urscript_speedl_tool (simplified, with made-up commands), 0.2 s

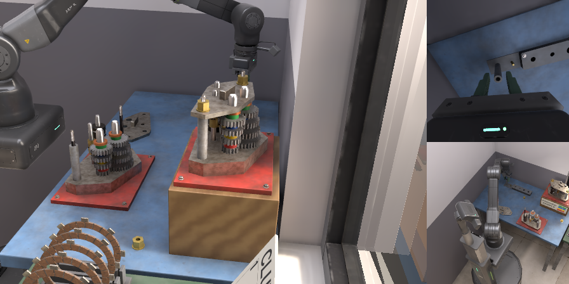R 105 481 1337, 0 100 -1, -31 -1 -95, 36. Base. Camera 566, 1 44 90, 100 -3 0

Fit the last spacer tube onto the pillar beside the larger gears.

speedl(in_tool([0.002, 0.000, 0.052, 0.00, 0.00, 0.00]), a=5)
rq_move(171)
set_base([0.000, 0.000, 0.00])
